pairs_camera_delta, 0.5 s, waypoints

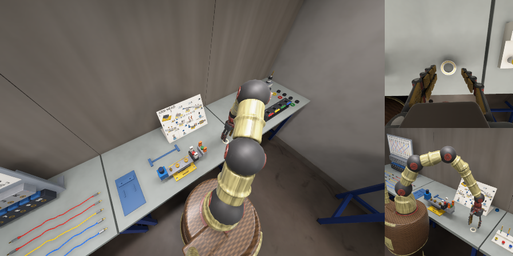R 294 73 1090, 0 63 77, 83 -43 36, 69. Base. Camera 1823, 0 -62 -78

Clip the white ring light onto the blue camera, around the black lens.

position x=+1 y=+36 z=+38 rotation rx=+0.6 ry=+0.1 rz=-0.1 | base forward=+0 left=+0 turn_left=+0.0
